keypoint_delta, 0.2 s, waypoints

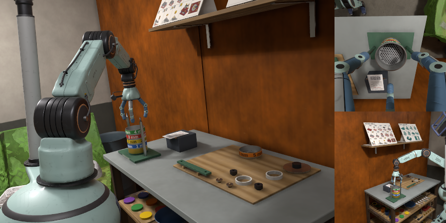R -201 304 1482, 0 100 0, 1 0 100, 103, tips 0 -59 147, 52 30 147, -52 30 147. Base. Camera 498, -2 19 98, 99 12 0

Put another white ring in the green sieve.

R520465479498500523504500478t500511500i491494500m509494500
